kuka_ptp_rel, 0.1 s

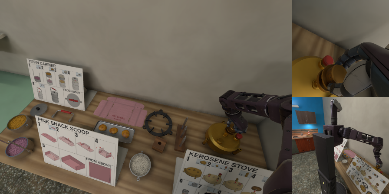R joints 71 55 -117 66 75 -78 153, 394 -476 179, 0 0 -100, -65 -76 0, 31, tips 13 17 104, 20 61 105, 5 61 105, -8 35 47, -19 35 43. Torso joints 922. Base. Camera 127 -10 817, 62 -5 -78, -8 -100 0

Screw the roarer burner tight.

PTP_REL {A1 0.96, A2 0.43, A3 -1.59, A4 1.90, A5 -1.40, A6 1.04, A7 -0.94}
GRIP(36.5)
SET_thumb({thumb_x 0.2, thumb_y -2.3, thumb_z -0.2})
SET_index({index_x 0.0, index_y 2.6, index_z 0.1})
SET_middle({middle_x 0.0, middle_y 3.0, middle_z 0.4})
